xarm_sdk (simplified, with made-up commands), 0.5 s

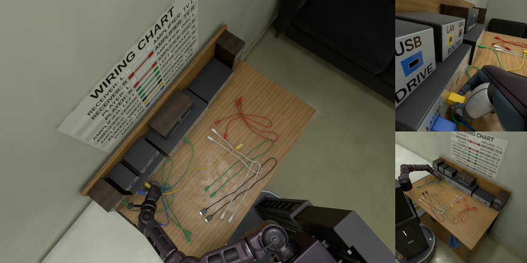R 353 -607 40, 12 -54 -84, -97 -25 3, 3, tips 11 29 104, 13 51 106, 6 38 53, -9 36 47, -19 35 43. Base. Camera 183 -435 1240, -15 -19 -97, -79 61 0
arm.set_servo_cartesian([352.7, -607.3, 39.9, 178.3, -33.3, -74.7])
arm.set_gripper_position(30)
arm.move_thumb(11.5, 28.8, 103.6)
arm.move_index(12.9, 50.7, 105.9)
arm.move_middle(5.8, 37.7, 53.3)
arm.move_ring(-8.5, 36.0, 47.3)
arm.move_little(-18.6, 34.7, 43.1)
base.move(0.0, 0.0, 0.0)

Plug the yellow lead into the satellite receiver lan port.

arm.set_servo_cartesian([357.1, -612.2, 38.6, 178.4, -33.5, -74.4])
arm.set_gripper_position(0)
arm.move_thumb(18.9, 58.2, 88.8)
arm.move_index(19.9, 18.7, 87.9)
arm.move_middle(5.8, 37.6, 53.7)
arm.move_ring(-8.7, 36.3, 47.9)
arm.move_little(-18.3, 34.7, 43.2)
base.move(-0.1, 0.1, 0.0)
